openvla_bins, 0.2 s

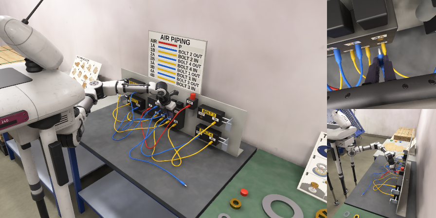R 42 40 1465, 24 67 70, 75 32 -57, 11. Base. Camera 1705, 4 -89 -46

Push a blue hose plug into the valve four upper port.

135 128 132 128 128 128 0 128 128 128
